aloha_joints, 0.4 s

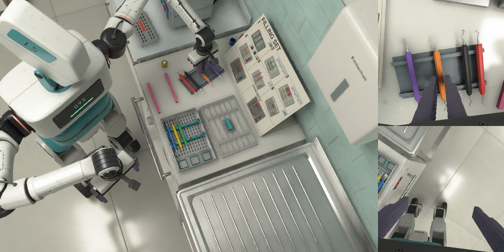R joints 128 24 -99 87 -56 98 -117, 430 -92 345, 0 0 -100, 0 -100 0, 128. L joints 77 112 -95 117 87 -72 -4, 240 529 43, 0 0 -100, -15 -99 0, 15. Torso joints 397. Base. Camera 746 -164 1576, -22 28 -93, 73 68 3
[1.336, 1.958, -1.651, 2.040, 1.519, -1.264, -0.064, 0.12, 2.235, 0.413, -1.733, 1.519, -0.972, 1.717, -2.041, 1.00, 0.397, 0.000, 0.000, 0.000]

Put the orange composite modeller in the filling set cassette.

[1.322, 1.946, -1.678, 2.032, 1.504, -1.224, -0.058, 0.12, 2.235, 0.413, -1.733, 1.519, -0.972, 1.717, -2.041, 1.00, 0.397, 0.000, 0.000, 0.000]
